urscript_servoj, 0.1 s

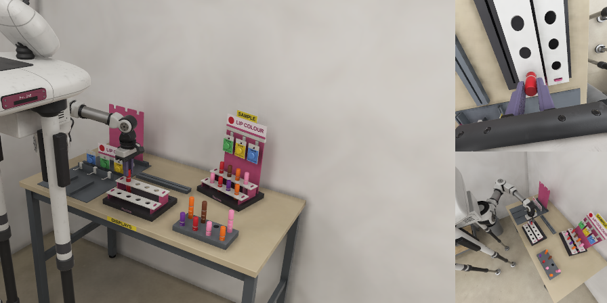R joints -58 96 96 132 90 81 16, 594 -48 123, 0 0 -100, -100 0 0, 21. Torso joints 670. Base. Camera -721 -1113 948, 84 38 -39, 44 -89 8
servoj([-1.0111, 1.6764, 1.6797, 2.3055, 1.5655, 1.4151, 0.2821])
rq_move(207)
set_torso([0.670])
set_base([0.000, 0.000, 0.0000])

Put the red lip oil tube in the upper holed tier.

rq_move(175)
set_base([0.000, 0.000, 0.0001])
